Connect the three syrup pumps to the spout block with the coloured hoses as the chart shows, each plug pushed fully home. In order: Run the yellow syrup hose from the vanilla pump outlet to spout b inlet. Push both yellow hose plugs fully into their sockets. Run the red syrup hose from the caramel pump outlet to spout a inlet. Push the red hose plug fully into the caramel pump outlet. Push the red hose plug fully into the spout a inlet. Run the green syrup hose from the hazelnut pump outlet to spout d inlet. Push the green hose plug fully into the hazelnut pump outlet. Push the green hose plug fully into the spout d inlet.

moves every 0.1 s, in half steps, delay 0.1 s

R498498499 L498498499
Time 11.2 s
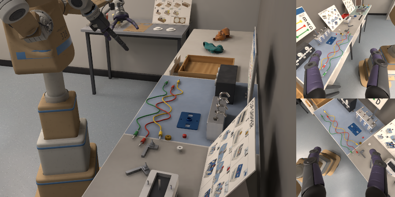C527 R468586549548581533553503415126t500426646i500574647e394536487 L466606676520545413402511483126t500575646i500426647e401590754

B502501499
B506502496
L498498501 B511505491
R499498502 B517507487
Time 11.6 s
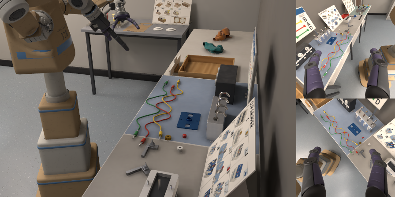C527 R469586548548581533552503415126t500426646i500574647e395535488 L469606676519545412402511484126t500575646i500426647e406590755

B523509483
B528511479
B532513476
B537515472
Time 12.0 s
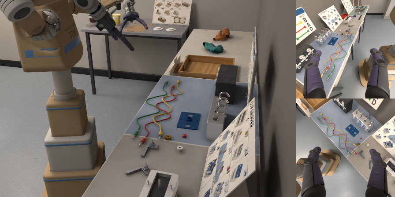C527 R475586549550581530548503412126t500426646i500574647e397535492 L481606676514545412401510489126t500575646i500426647e419590757

B540516470
B543517468
B545517466
B547518465
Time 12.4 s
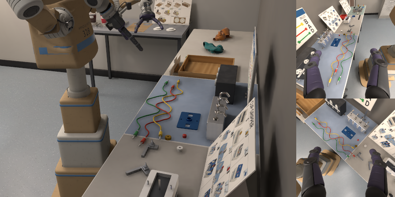C527 R487586548553581524538503407126t500426646i500574647e404536500 L507606674504545411401510500126t500575646i500426647e457590762

B547518465
B547518465
B547518466
B545518467
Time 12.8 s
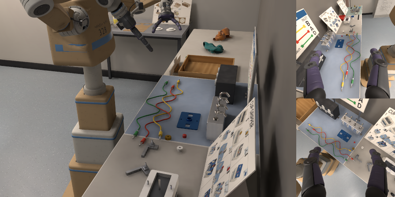C527 R498586546555581519528503404126t500426646i500574647e411536507 L531606669495545411401510511126t500575646i500426647e491590762

B541516469
B538515471
B535514474
B530512478
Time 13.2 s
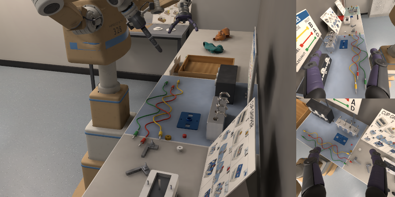C527 R507586544557581514519503402126t500426646i500574647e416536513 L552606663487545411402510520126t500575646i500426647e519590759

B525510481
B520508485
B514506489
B508503494
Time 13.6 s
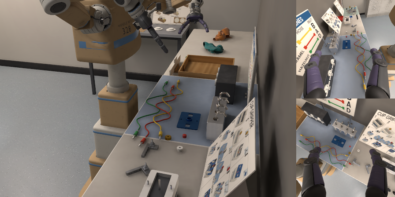C527 R513586542557581511514503401126t500426646i500574647e420536515 L562606659483545412404510524126t500575646i500426647e534590757

hold
hold
hold
hold
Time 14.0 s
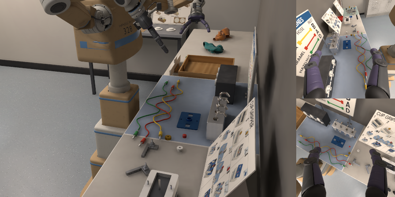C527 R512586542557581511514503401126t500426646i500574647e420536515 L562606659483545412404511525126t500575646i500426647e536590756

hold
hold
hold
hold
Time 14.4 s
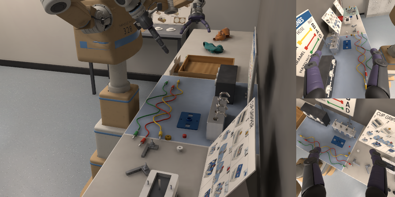C527 R513586542557581511514503401126t500426646i500574647e421536515 L563606659482545412404510524126t500575646i500426647e536590756

hold
Re498488508
Re493478515
R498498501504506501500t500506500i500493500e493480515 L498498501499502496500t500493500i500507500
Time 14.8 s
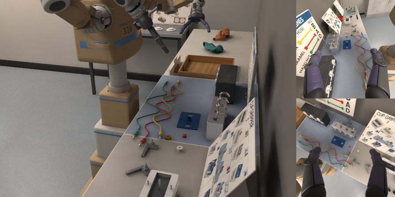C527 R513586542557581511514503401126t500426646i500574647e419533517 L563606659483545412404510524126t500575646i500426647e536590756

R498498501516524503500t500512500i500488500e497488510 L498498501496514474500t500488500i500512500
R498498499532546506500i500489500 L498498501491526449500t500488500i500512500
R498498499548568508500t500510499i500490499 L498496499485536426500t500491500i500511500
R496498501555578511500t500507500i500489500 L498496499482544415500t500493500i500511500
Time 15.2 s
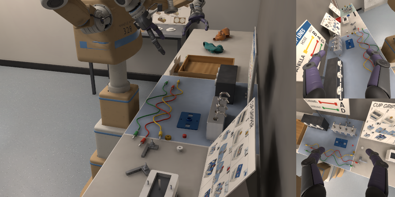C527 R513586542557581511481526405106t500438646i500561647e419532518 L563606659483545412419544538106t500562646i500439647e535589757

R496496501553576510500t500506500i500489500 L498498501483542419500t500495500i500511500
R497498497544564507500t500505500i500488500 L493502502487536433500t500495500i500511500
R498510485534546504500t500506500i500489500 L477522501497534455500t500494500i500511500
R498520472529532501500t500507500i500489500 L463540499507532477500t500493500i500511500
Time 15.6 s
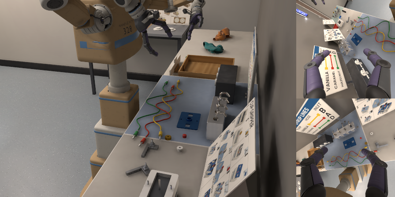C527 R513587540558581511440551439085t500446646i500548647e419534517 L561608659479546414464579551086t500555646i500452647e536588757

R500528465527528500500t500508500i500488500 L456546499511532485500t500492500i500511500
R500532466525528501500t500508500i500488500 L456548501511532485500t500492500i500512500
R498536472524526503500t500508500i500488500 L458550506511532485500t500492500i500512500
R500540479526526504500t500508500i500488500 L460550509511534485500t500492500i500512500e517492478
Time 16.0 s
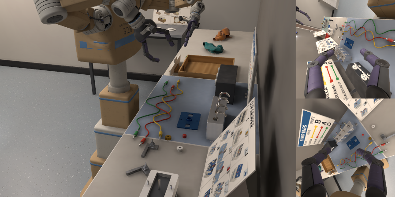C527 R513595533560579516429561464063t500455646i500534647e418547511 L552620659466556424488577563064t500545646i500465647e539588753

R500544485526524504500t500508500i500488500 L464550510511534485500t500492500i500512500e517482480
R501550490527524506500t500511500i500494500e507552483 L465552512511532485500t500489500i500506500e519478481
R504554495527524508500t500512500i500494500 L467550513511532485500t500488500i500506500e517484478
R502560501528522511500t500512500e517558486 L470550516513532485500t500488500e521482473
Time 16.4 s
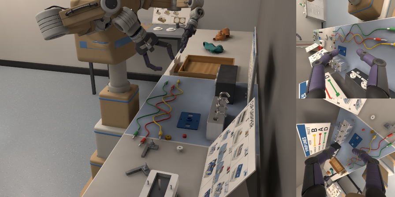C527 R515606530559577522422562491041t500467646i500524647e420559507 L544632662456566439513572568042t500533647i500475647e542585749

R503566509527520513500t500502500e523570486 L473550519513532485500t500498499i500504499e521478473
R505570518527518513500t500510497i500483494e531576489 L473550519511532485500t500489497i500518494e518482474
R505576531528518517500t500505500i500499500e538584493 L475550520511532485500t500495500i500501500e518486470
R506578542525516520500t500511497i500487495e547584498 L479548521511532485500t500489498i500513496e519488466
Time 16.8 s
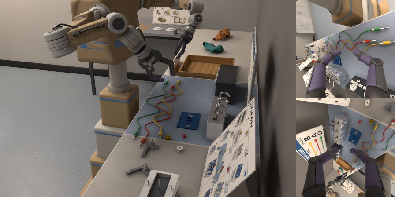C527 R517622534555578531416552516020t500477645i500514644e426575505 L538644666451575456538563568020t500523645i500486644e546581744

R507582552523512522500t500500501i500508502e557590505 L483546522511532485500t500500501i500492502e519490464
R506584561521508525500t500499501e563592513 L485546522512532483500i500494502e519488466
R504582568519506527500i500509503e567584519 L487544523512532483500e518490462
R499576571513504527500 L489542522511532485500e514496462
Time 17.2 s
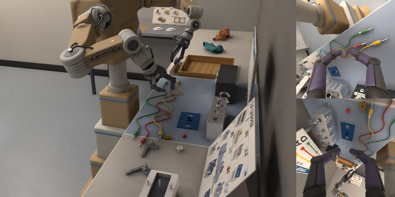C527 R518641547542581541410532529026t500478646i500520646e438594507 L535655671452584475560552560026t500522646i500480646e550579737

R494576574506500527500 L489542522511534485500i500498500e515492457
R490574572501498530500 L494540521511532485500e514488456
R485574571495496530500e575530527 L498538520512532483500e511496457
R478570564489492530500e575508521 L500534521510532482500e511502457
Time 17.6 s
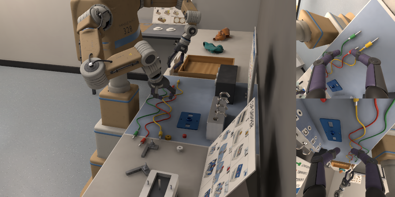C527 R517656561526586544405513529027t500478646i500521647e449604512 L534664675457590491577541548028t500522646i500478647e552578730

R474556551483492528500e580490518 L500532521509532484500e510492455
R473536534475490526500e581470515 L503528518511532485500e509490450
R471518514470490522500e582450513 L504526516511532485500e508498452
R474506496468490517500e579438514 L505522516511532485500
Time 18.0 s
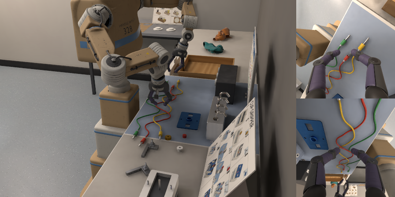C527 R510668570503596529402496521027t500478646i500521647e470599516 L536672680470595510592527527028t500522646i500478646e554577718

R479500479467490513500e569436515 L508518515509532484500
R483500466465490510500e564438522 L511516512510532482500
R490504457464492508500e557448526 L512514510512532483500
R497514449463492505500e553460531 L514514509511532485500
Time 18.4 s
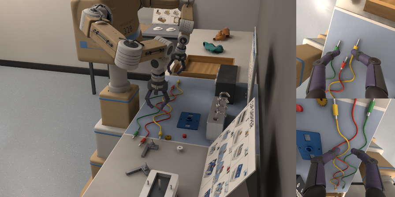C527 R507670562494600503401494516027t500478646i500521647e483586520 L539676683485596523599514505028t500522646i500478646e555577709

R503538442462492501500e548478536 L517514507511532485500
R507554442465492500500e545490539 L515514505509532484500
R509544444470494497500e539490537 L514512502509528486500
R511526451474494496500e534486533 L510510501508522488500
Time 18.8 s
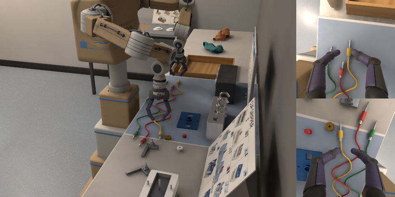C527 R509679548494597477401497512027t500478646i500522647e492582527 L543680684502595532598504483028t500522646i500478646e554579700

R509512465480496496500e525490527 L506506500505516491500
R503502482489498496500e514496517 L504502501502508494500e498496480
L501498502501504496500
R498496499498500499500
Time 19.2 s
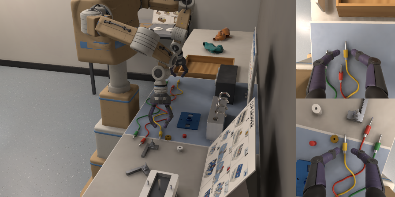C527 R511681542497595467401500510027t500478646i500522647e495580530 L545681684509594534597500475028t500522646i500478646e553579695

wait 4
R497496503
L497496503
R497496503
hold
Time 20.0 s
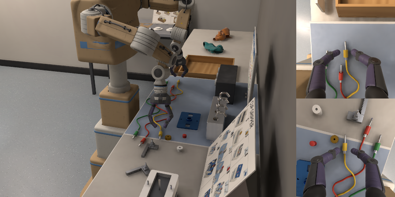C527 R511681543497594467401500510027t500478646i500522647e495580531 L545681684509594534597499475028t500522646i500478646e553579695

L498498501
Rt500501500i500499500 Lt500499500i500501500
R500502500t500503499i500496499 L497502497t500497500i500504499
R500510500t500507498i500490497 L494510492t500491498i500513496
R502516501t500501500i500499500 L493518489501502502500t500496499i500506498
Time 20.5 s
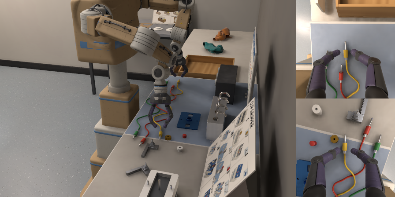C527 R511682542497594467401500510024t500479646i500520646e495581531 L545681684509594534597500475024t500521646i500480646e553580694

R502522501500502500500i500502501 L495524490t500502500i500498501
R500526500 L496528493
R500528500 L497530497
R499522502 L498522499t500501501
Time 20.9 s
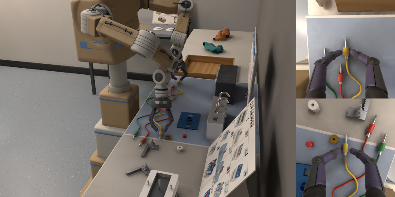C527 R511687542496594467401500511023t500480646i500519647e496585532 L544688681508593534597501474023t500520645i500481646e551585691

R498512501 L498514501
R498506501 L498506501
hold
hold
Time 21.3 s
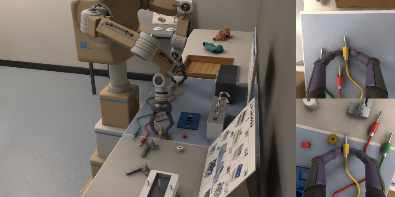C527 R512690542496594467401500511023t500480646i500520646e496586533 L544690681509594534597500474024t500521646i500480646e551586691

R498502501500500500500i500499500 Li500501500
R498500501t500508498i500488496 L498500501t500492497i500512496
Rt500520492i500471487 Lt500480491i500529486
Rt500531483i500457472 Lt500468483i500543472
Rt500531480i500458469 Lt500471483i500539473
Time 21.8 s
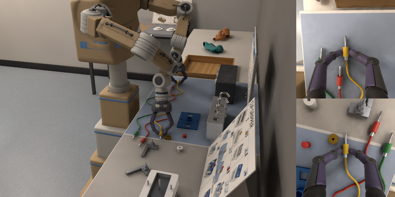C527 R512690542496594467401500511009t500486644i500512644e496587533 L544690681509594534597501474010t500515644i500489643e551587691

Rt500529483i500461473 Lt500477488i500531481
Rt500524488i500468481 Lt500483492i500524488
Rt500518492i500475487 Lt500488495i500517493
Rt500512495i500482492
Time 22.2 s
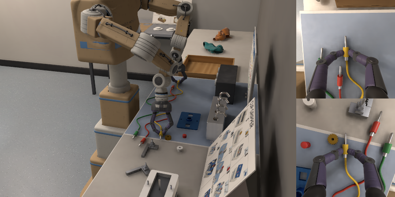C527 R512690542496594467401500511008t500487644i500511644e496587533 L544690681509594534597501474009t500514644i500489643e551587691

Rt500516493i500477489 L498498501
Rt500521490i500471484
Rt500525487i500466479 Lt500486495i500518492
Rt500528484i500463475
Rt500531481i500459470 Lt500485494i500519491
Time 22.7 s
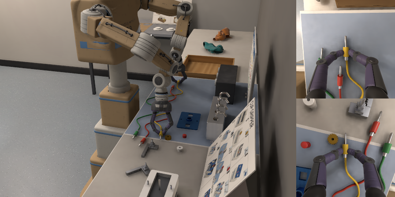C527 R512690542496594467401500511008t500486644i500511644e496586533 L544690681509594534597501474009t500514645i500489644e551587691

Lt500481491i500525487
Lt500478488i500529483
R499488504 L499492502500502500500t500475486i500534479
R500472506500496500500 L502482501500504500500t500472483i500537475
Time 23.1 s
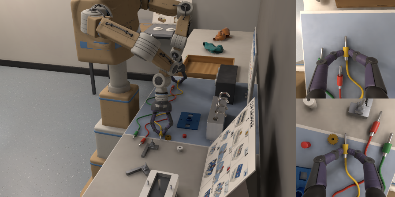C527 R512689542496594467401500511007t500487644i500511644e496586533 L544690681509594534596501473008t500514644i500489644e551586691

R504456507501488498500t500527484i500462474 L506472500500514500500t500475486i500534479
R508446509501478498500t500522488i500469481 L508466500498526499500t500480490i500527486
R509442511503472497500t500517492i500476488 L513464500498534499500t500486494i500519492
R512444514503470497500t500514494i500480491 L517466499500534500500t500487494i500518492
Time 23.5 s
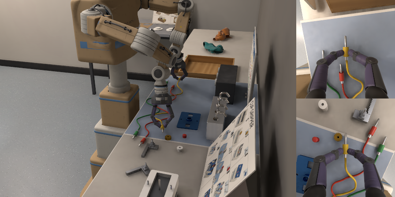C527 R513679544503595468400502496008t500487644i500511644e495578530 L547683681515594531590500457008t500514644i500489644e552580692

R517446518501470498500t500515493i500478489 L520468498500534500500
R521448521501470498500t500513495i500481491 L523470499500536500500t500487495i500518491
R524454524502470499500t500513494 L526476497500536500500t500486494i500520489
R526460525503474497500e503468505 L526480497500532500500t500504504i500496505e503476511
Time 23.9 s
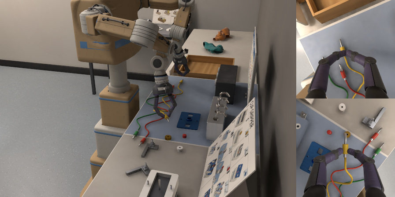C527 R519668548512595471404504473009t500486645i500511644e495571529 L552677680522594526575500434000t500507642i500496642e553574694

R516478515502484499500t500515494i500480491 L515488498500518500500t500503504e504482507
Lt500501503i500498504e501496502
R498498501500500500500 Lt500497501i500502501
Lt500495500
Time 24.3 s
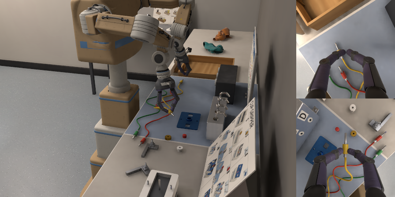C527 R521666550514595473406505467009t500486645i500512645e495568530 L554676679524594524570501428000t500509646i500493647e553572695

Lt500493497i500511495
Ri500479489 Lt500479488i500531481
Lt500476485i500535476
Lt500484491i500525485
L495498503500498500500t500488492i500521487
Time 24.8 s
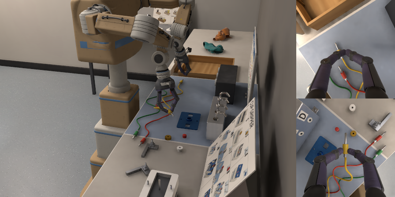C527 R521666550514595473406505467008t500486645i500512645e495568530 L554676679524594524570501429000t500506645i500496646e553572695

L488500505500492500500t500500497i500505495
L482504505500484500500t500514500i500487500
L477508506500478500500t500518501i500479502
L477512506501474498500
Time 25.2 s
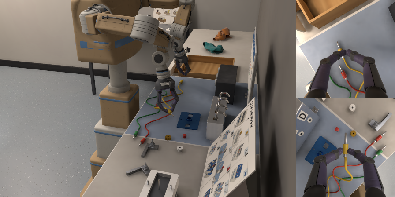C527 R521666550514595473406505467008t500486645i500511645e495568530 L552677680522594526576501435004t500513644i500492645e553574694

L482514505501474498500t500508501i500488501
L486516504500474500500t500502500i500496500
L491516503500478500500t500499500
L493512502500484500500i500501500
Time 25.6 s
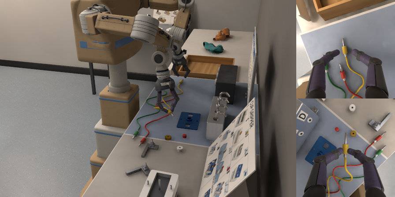C527 R521666550514595473406505467008t500486645i500511645e495568530 L548681681517594531587500451032t500524646i500476647e553579692

L498508501498490499500
L498504501498494499500
hold
Lt500499501i500501500
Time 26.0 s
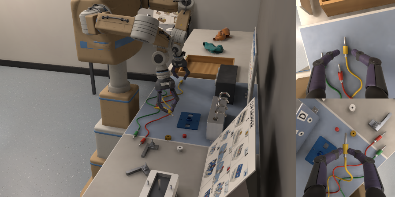C527 R521666550514595473406505467008t500486645i500511645e495568530 L548683681515594531590500457030t500523646i500477647e552580693

hold
Lt500499500
L499504504t500497499i500504499
L499514504502498499500t500493498i500511497
L499522504t500497499i500504499
